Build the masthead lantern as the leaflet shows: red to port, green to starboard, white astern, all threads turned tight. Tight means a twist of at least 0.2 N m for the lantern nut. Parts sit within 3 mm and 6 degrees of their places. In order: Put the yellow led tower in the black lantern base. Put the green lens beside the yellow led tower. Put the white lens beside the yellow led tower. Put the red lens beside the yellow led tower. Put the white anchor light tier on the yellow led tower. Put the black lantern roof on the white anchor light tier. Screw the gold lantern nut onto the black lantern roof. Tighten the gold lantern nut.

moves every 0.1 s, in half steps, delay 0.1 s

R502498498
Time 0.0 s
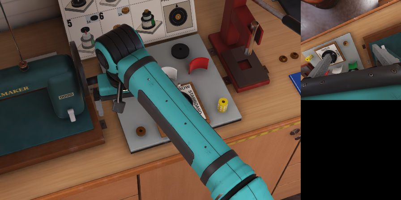C557 R485755408500600500401500483110

E503490
E510466
E519438
E524421
E522428
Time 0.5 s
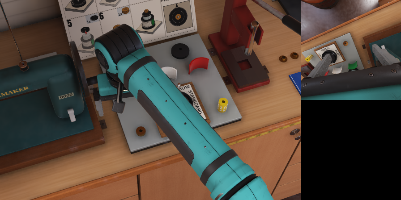C557 R485755408500600500401500483110

E515453
hold
hold
hold
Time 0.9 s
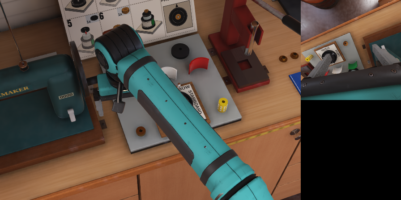C557 R485755408500600500401500483110

hold
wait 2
E501503
E506522
E515552
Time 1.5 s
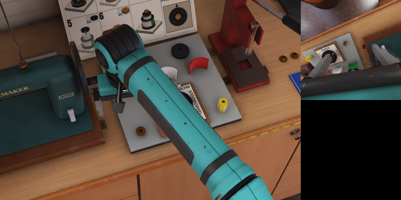C557 R485755408500600500401500483110

E526588
E535617
E540634
E540635
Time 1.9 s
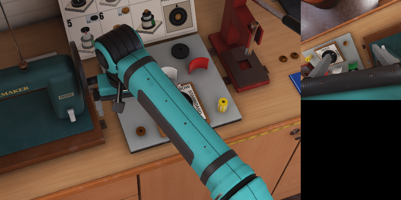C557 R485755408500600500401500483110

E535621
E527592
E516555
hold
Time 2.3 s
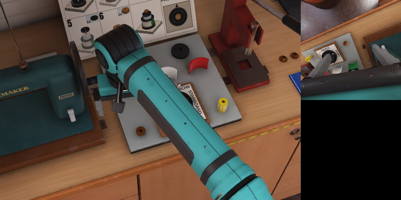C557 R485755408500600500401500483110

hold
hold
hold
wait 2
R521504506500500500460
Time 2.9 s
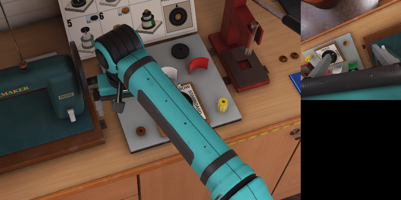C557 R485755408500600500401500483110

R544514516500498500460
R574526529500494500460
R597534539500490500462
R612538545500486500500
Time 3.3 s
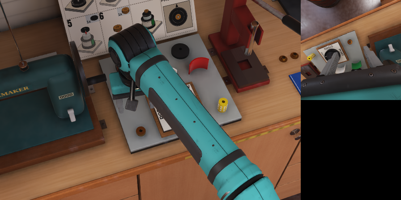C557 R494759412500600500402500481056

R617538548502482500500
R618538549502480500500
R617540549502480499500
R619538550501480498500
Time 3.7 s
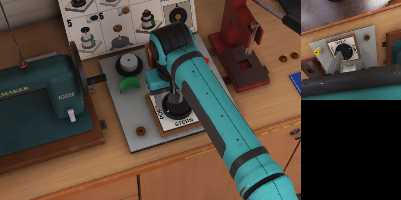C557 R515767421499600500405499470047

R618538550501482498500
R618540550500486500500
R616546549501490498500
R607556546
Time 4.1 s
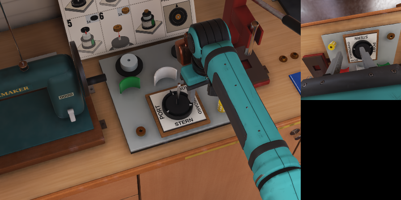C557 R537775431499600500408499460047

R590564538
R562562524
R534550513
R512530503
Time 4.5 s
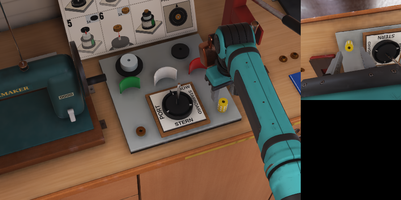C557 R552786437500600499409500459047

hold
hold
hold
hold
hold
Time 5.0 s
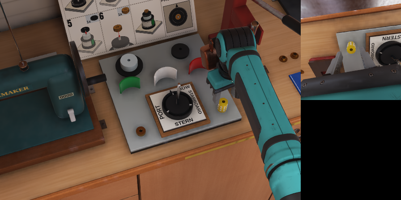C557 R553789438500600500409500459047

R501496498
hold
hold
R499496497
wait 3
R501514498
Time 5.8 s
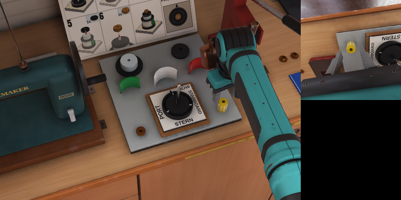C557 R552789438500600500409500459047

R498530499
R498540499
R498536499
R501526498
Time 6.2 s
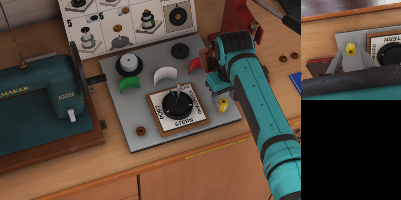C557 R552793438500600500409500459047

R501514498502500501460
R501504498502500501460
R501500498500500500463
R501498498
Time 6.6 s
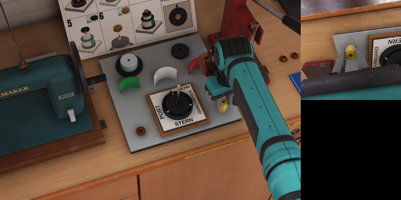C557 R552797438500600500409500459025

R501496498
R501480498500506500500
R499456497500514500500
R499426497500532500500
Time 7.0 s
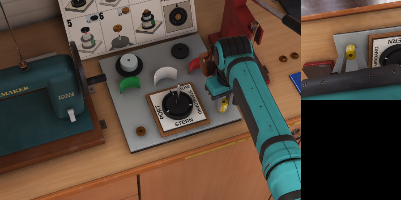C557 R552797438500600500409500460025

R496404498502552501500
R492386497500576500500
R486378497500592500500
R474384497500596500500
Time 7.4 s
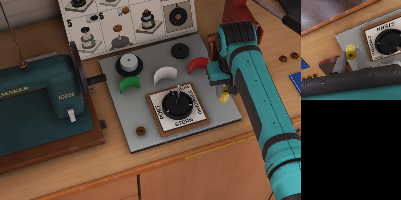C557 R552781438500600500401500489025

R464400498500590500500
R449430499500580500500
R433456497500574500500
R412474496500578500500
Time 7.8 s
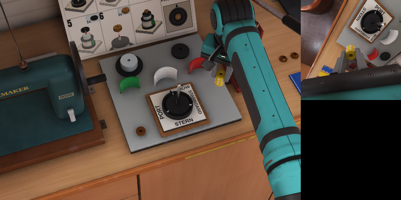C557 R545762438500600501411500547025

R397480495500582500500
R395488497500574500500
R410500497499560502500
R440514496499540502500
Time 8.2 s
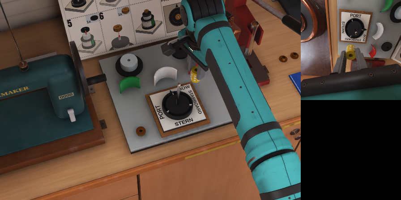C557 R528758438501600501445500584025

R470522497499524502500
R488516497
R498508499500504500500
R503498499502502501500
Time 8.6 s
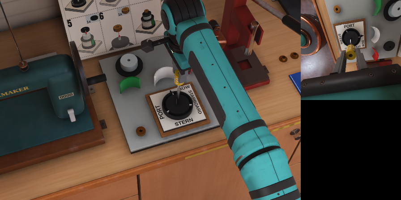C557 R519761437500600500462500593025

R503498499
hold
hold
R503500499
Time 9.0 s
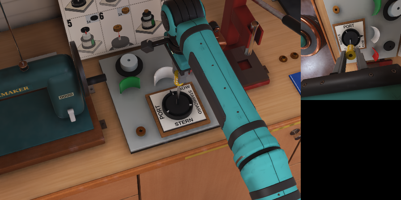C557 R519762437500600500463500593025

R503502499
R503508499
R503512499
R503520499
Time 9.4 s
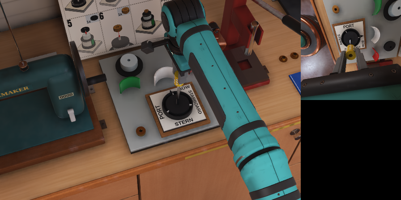C557 R519763438500600500463500593025

R501528498
R501546498
R501560498
R501572498
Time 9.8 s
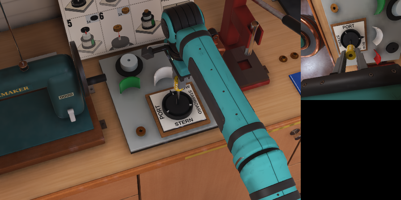C557 R519770438500600500463500593025

R501574498
R501568498
R503560499
R503544499
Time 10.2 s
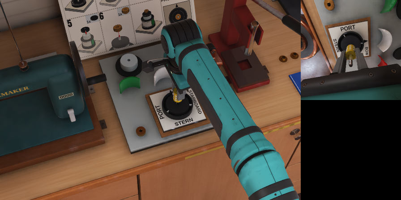C557 R519784438500600500463500593025

R501528498
R501510498
hold
hold
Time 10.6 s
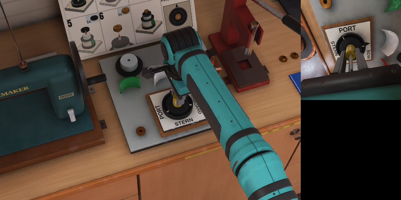C557 R519789438500600500463500593025

hold
hold
hold
R503498497
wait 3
R503500499500500500512
hold
hold
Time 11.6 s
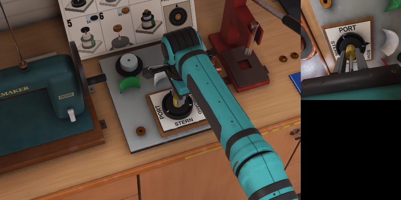C557 R520789438500600500463500593025

hold
R501484498
R501464498
R501438498
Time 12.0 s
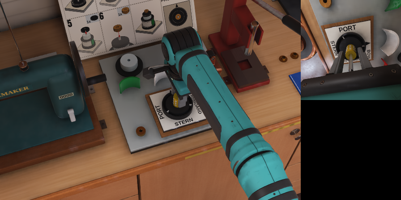C557 R520789438500600500463500593037

R501416498
R497416497
R488432497500502500500
R465460495500504500500
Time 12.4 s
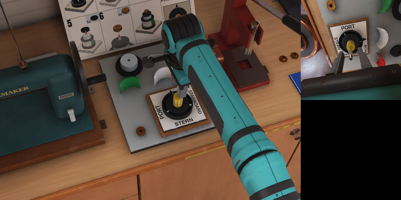C557 R519776438500600501463500593037

R432482493500508500500
R403502495500514500491
R388516508500518500500
R394528532499520502500
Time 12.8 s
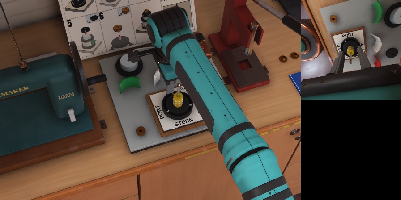C557 R509771437500600501468499595027

R410536561499520502500
R432542583499520502500
R449548595500518500500
R467548581500514502500
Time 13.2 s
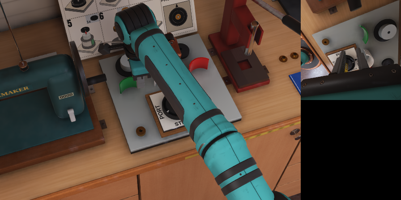C557 R491778447500600500481500598028

R481544554500510502500
R492530525
hold
R502502500502500500500
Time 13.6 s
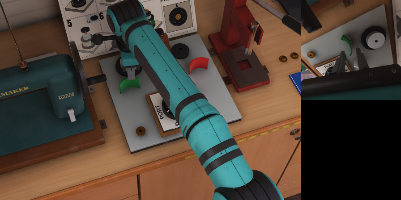C557 R486786459500600499488501599028

hold
R502498498
hold
R502506498
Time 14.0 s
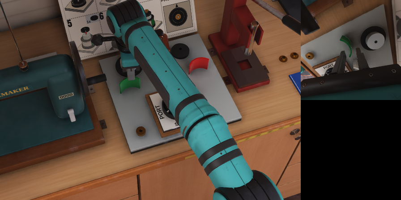C557 R486787459500600500488500599028

R502520498
R502532498
R502536498
R502528498
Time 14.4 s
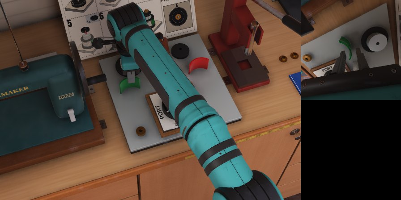C557 R486791459500600500488500599028

R502516498
R502506498500500500472
hold
R502498498
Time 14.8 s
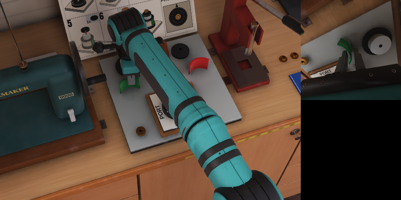C557 R486795459500600500488500599007

hold
R502486498
R502466498
R506444497500504500500
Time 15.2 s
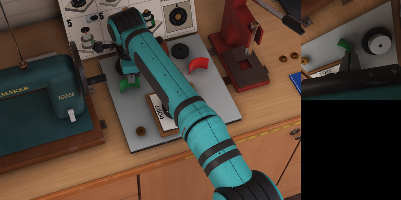C557 R486794459500600500488500599004

R514428498500514500500
R534430498500528500500
R562444498500542500500
R592466492500556500500
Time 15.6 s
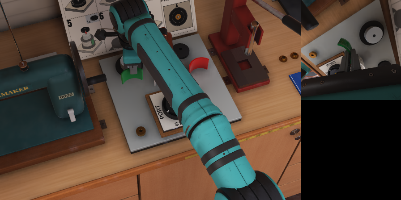C557 R489782459500600500499500600004

R616482484500570500500
R621494470500578500500
R618498453500580500500
R608502441500572500500
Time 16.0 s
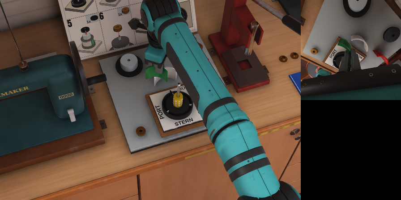C557 R510780455500600500544500590004

R593506436500560500500
R568514448499544498500
R542522466499528499500
R518522484499514499500
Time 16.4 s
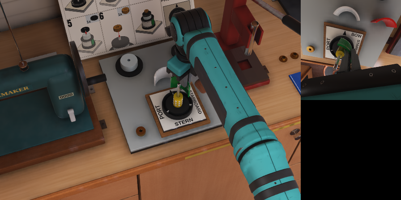C557 R525782445499600500573500568004

R508512494
R503502497
hold
hold
hold
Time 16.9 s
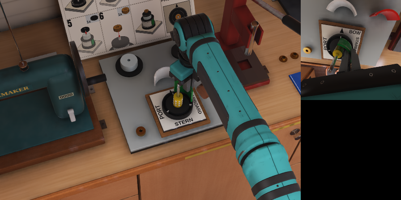C557 R527784444500600500576500565004

R500500497500502500500
R500504497500504500500
R500510497
R501514498
R501516498
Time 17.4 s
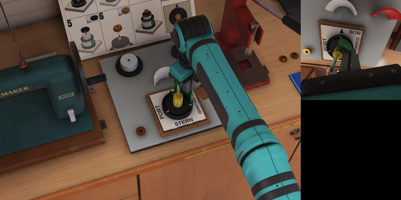C557 R527786444500600500577500564004

R501516498
hold
hold
hold
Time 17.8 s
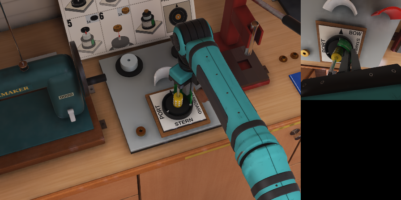C557 R527788444500600500577500564004

R501500498500500500511
hold
hold
hold
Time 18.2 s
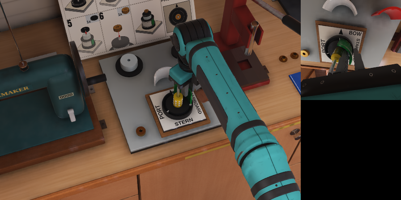C557 R527789444500600500577500564015

R500486497
R500466497
R497448503500488500500
R494436510500468500500
R483446525500446500500
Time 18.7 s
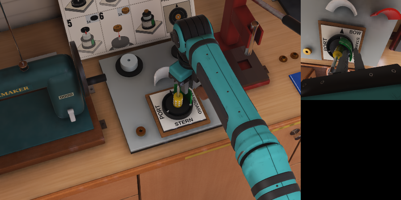C557 R526784444500600500576500565015

R469464543500428500500
R455490561500412500500
R445512574500398500500
R443526577501396502512
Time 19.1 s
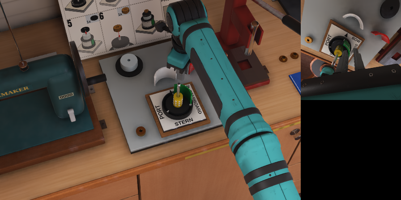C557 R521777451500600499542500591015

R446534572502402501500
R458536556502422502500
R473538534502448500500
R489528514502472500500
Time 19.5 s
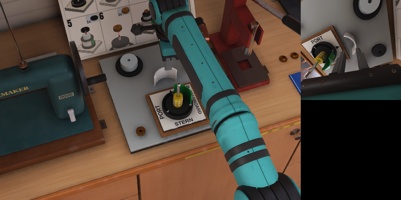C557 R511783465500600500480500598027

R497516503
hold
hold
hold
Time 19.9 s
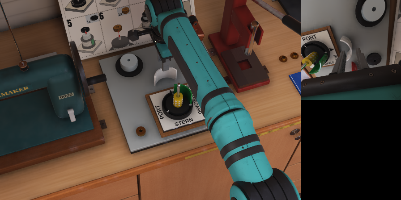C557 R510787467500600500468500595027

R503512499
R503528499
R503536499
R503532499
R503520499
